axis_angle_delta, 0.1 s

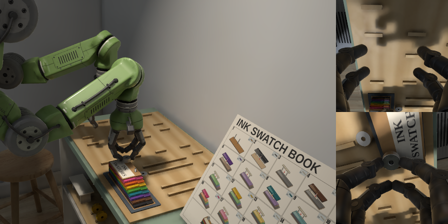R 389 -120 813, 2 8 -100, -97 23 0, 18, tips 18 -17 147, 18 17 146, -18 6 143, -18 -6 143. L 396 64 843, 0 0 -100, 100 0 0, 69, tips 18 42 147, 18 -42 147, -18 -42 147, -18 42 147. Base. Camera -11 -1059 1368, 46 80 -38, 88 -48 5

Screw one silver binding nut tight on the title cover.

right position: 0.7 -0.4 -0.1; rotation: 0.00 0.00 -1.00 29.5; gripper: 0.3; thumb: 0.0 1.5 -0.5; index: 0.0 -2.0 -0.8; middle: 0.0 -0.9 -0.4; ring: 0.0 0.8 -0.4
left position: 0.0 0.0 0.0; gripper: 6.9; thumb: 0.0 0.0 0.0; middle: 0.0 -0.1 0.0; ring: 0.0 0.0 0.0
base: 0.0 0.0 0.0
